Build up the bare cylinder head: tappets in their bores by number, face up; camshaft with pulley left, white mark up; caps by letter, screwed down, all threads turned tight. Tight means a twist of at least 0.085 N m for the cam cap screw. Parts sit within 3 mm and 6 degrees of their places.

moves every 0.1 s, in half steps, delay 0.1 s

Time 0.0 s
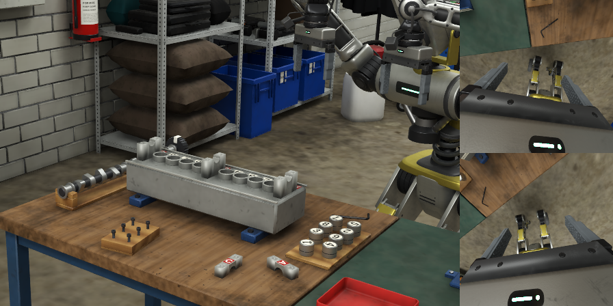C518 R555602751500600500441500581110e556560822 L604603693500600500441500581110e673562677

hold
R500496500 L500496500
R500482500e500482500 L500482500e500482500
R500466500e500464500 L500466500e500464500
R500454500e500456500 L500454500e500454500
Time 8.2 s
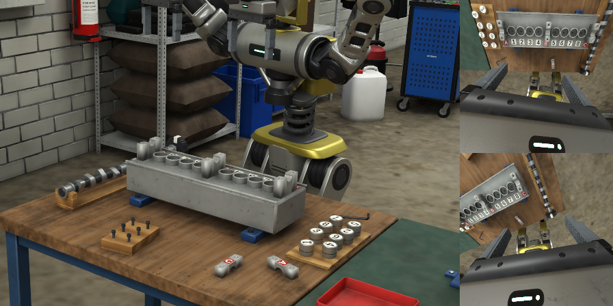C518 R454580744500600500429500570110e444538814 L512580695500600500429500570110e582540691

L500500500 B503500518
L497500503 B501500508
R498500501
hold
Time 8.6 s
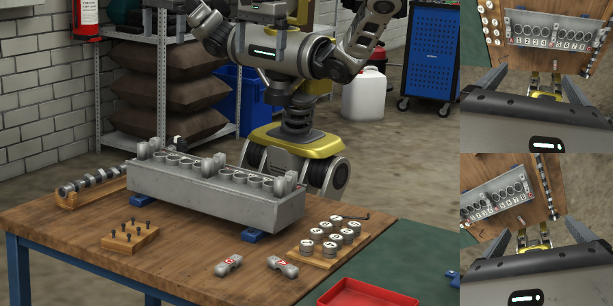C518 R456580738500600500425500566110e441538808 L516580693500600500425500566110e587540692

hold
hold
R491510508500508500460 L502488496500502500500
R480520517500520500460 L505482488500508500460
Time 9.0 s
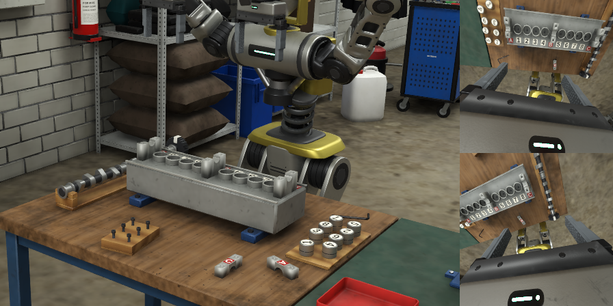C518 R455580738500600500425500567105e441538809 L516580693500600500425500566110e587540692

R463536531500538500460 L514510467500520500460
R450550543500552500470 L525546445500530500460
R441560547500560500500e478522558 L528568434500536500461
R438562550500564500500e472532557 L530572433500538500500
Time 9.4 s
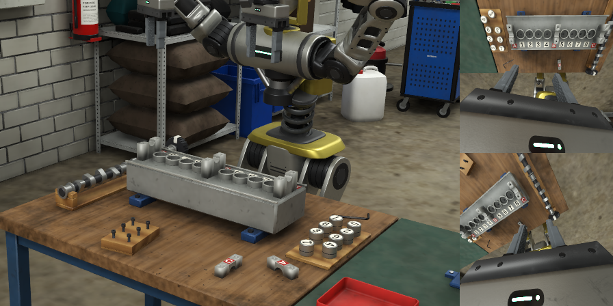C518 R448587745500600500445500583040e437541816 L519583686500600500434500576070e589544689

R439564552500564500500e464548554 L531574435500538500500
R439564552500564500500e461560553 L530574433500538500500
R437564553500564500500e469560553 L530572433500538500500
R437562553500564500500e474562550 L530572433497538500500
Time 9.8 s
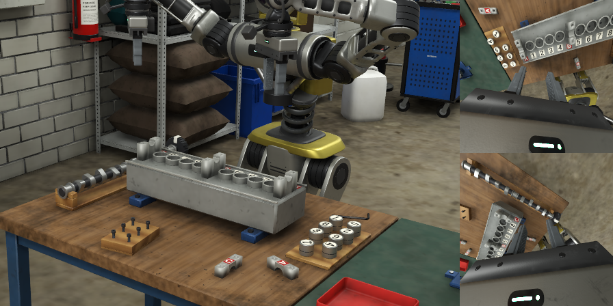C518 R435601756500600499489501599040e431551828 L525599672500600501458499591041e596555683

R439562552501564502500e480562548 L530572433497538500500
R439564552503564500500e483566545 L530572433500538500500
R439562549502562499500e488562544 L531572432500538500500
R444556545500556500500e492558541 L530572433500538500500
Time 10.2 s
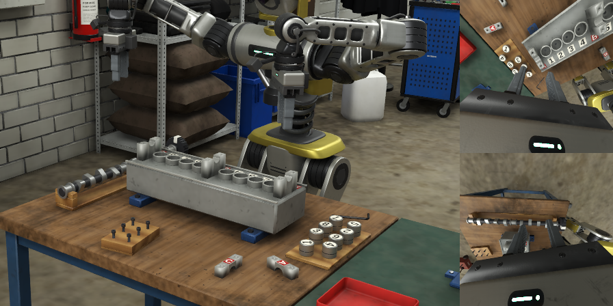C518 R422615767500600500537500593040e426565839 L532614657500600501486499599041e600565679

R459542535500542503500e497542531 L530574433500538500500e504540489
R474526522501528502500 L530574433498538501500e500542487
R488512510500514500500 L530574433498538501500
L528574434497538500500
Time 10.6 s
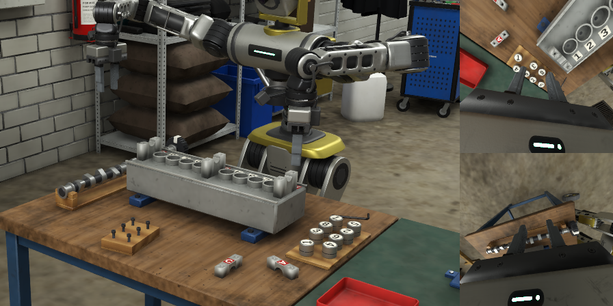C518 R412625775500600500566500575040e425574846 L539632641500600501517499598041e601575676

L525580443497540500500
L521586454500540500500
L514588470500536500500
L506582482498530501500e485524492
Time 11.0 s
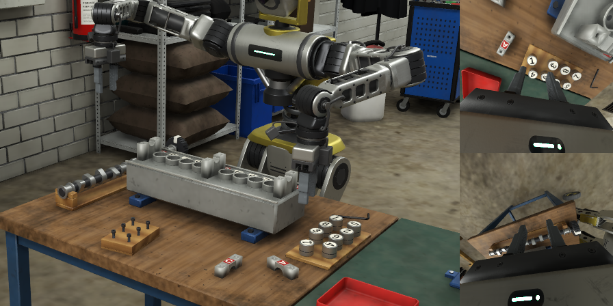C518 R412625775500600500566500575040e425574846 L544648630500600501542499591041e599580675

L502562493498520501500e488512495
L500540497e492510496
L500520500500502500500
hold
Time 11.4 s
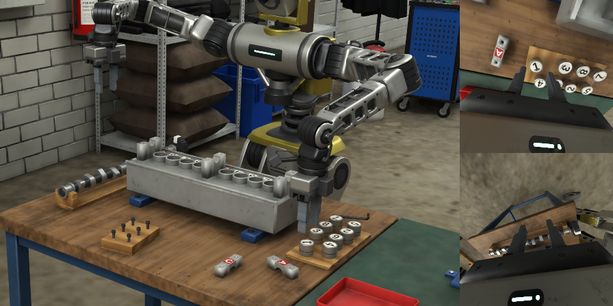C518 R412625775500600500566500575040e425574846 L545662628500600500555500583041e596584673

hold
hold
hold
L500512500
L499524498
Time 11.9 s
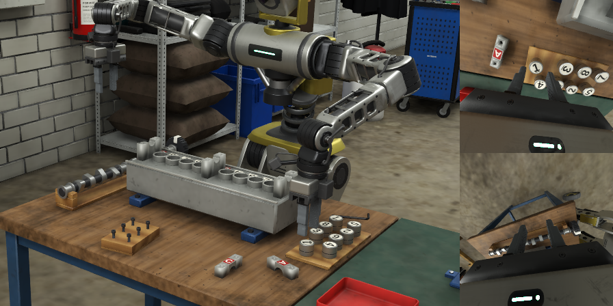C518 R412625775500600500566500575040e425574846 L545663628500600501555500583041e596585673

L499528498e500520500
L500526500
L503526500
L500522500
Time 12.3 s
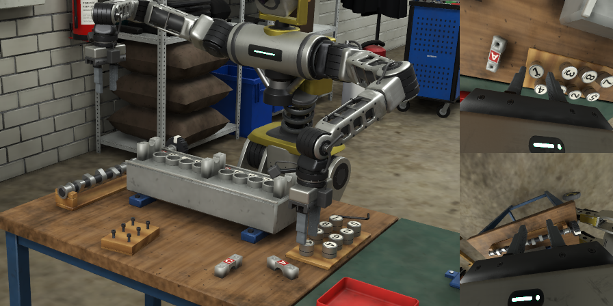C518 R412625775500600500566500575040e425574846 L545668628500600501555499583041e595588673

hold
L500504500
hold
L500500500500500500485
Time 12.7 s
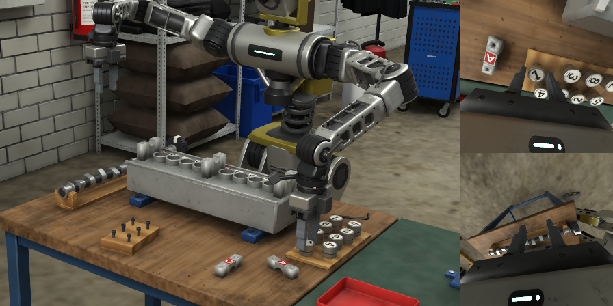C518 R412625775500600500566500575040e425574846 L545671628500600501555500583041e594589672

hold
hold
hold
L500490500
L500476500
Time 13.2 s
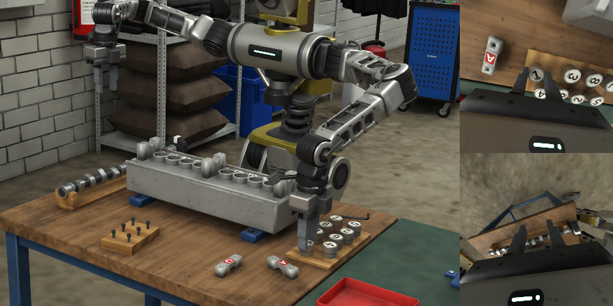C518 R412625775500600500566500575040e425574846 L545671627500600501555500583032e594589672

L497452503
L495424510
L490406519
R500500500 L485404531e520464512
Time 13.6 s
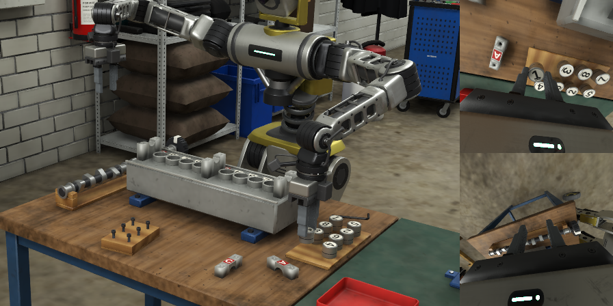C518 R412625775500600500566500575040e425574846 L544661628500600500555500583032e597586673

L479406544
L476410552
L469424563
L463442573
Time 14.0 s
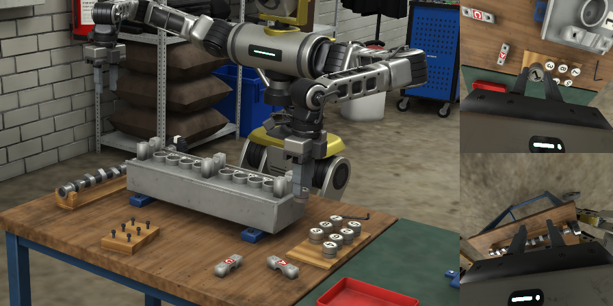C518 R412625775500600500566500575040e425574846 L540641637500600500555500583032e601580675

L456462584500500500500e494478502
L452484592e490480501
L456506587
L464530572
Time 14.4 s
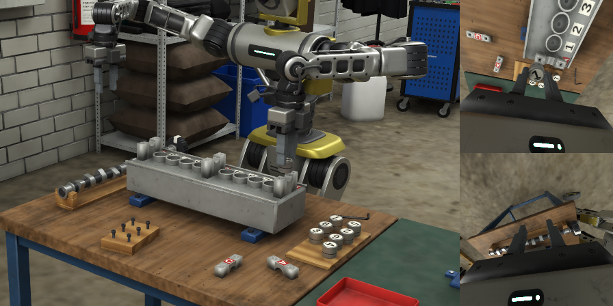C518 R412625775500600500566500575040e425574846 L531632655500600500555500583032e600575676

L476542549
L488542523
L495530507
hold
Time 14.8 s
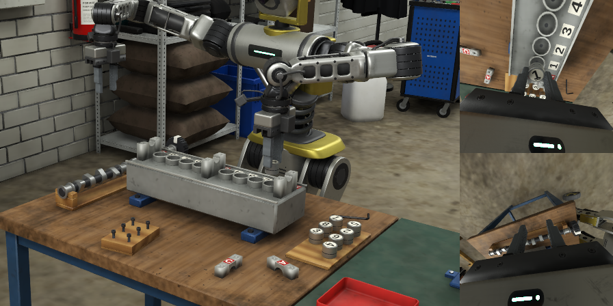C518 R412625775500600500566500575040e425574846 L526639666500600500555500583032e597576675

L500502500
hold
hold
L502512499
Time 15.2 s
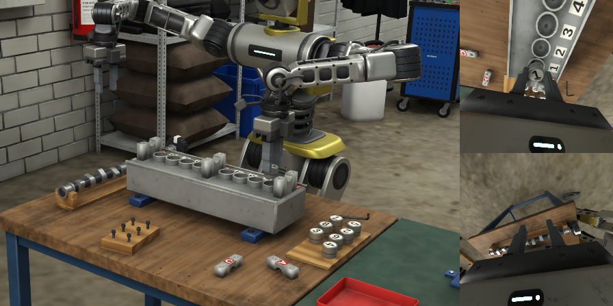C518 R412625775500600500566500575040e425574846 L526641666500600500555500583032e597577675

L502522499
L501526502
L500524500
L500522500
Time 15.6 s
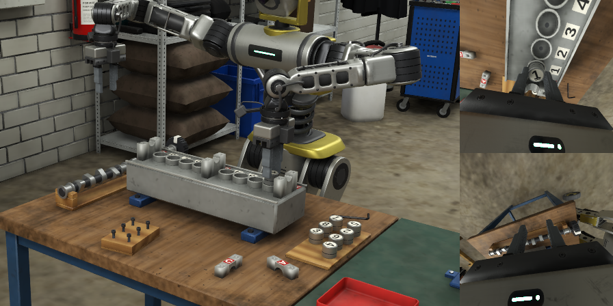C518 R412625775500600500566500575040e425574846 L526646666500600500555500583032e597578674

L500520500
L500512500
hold
hold
L500502500500500500510
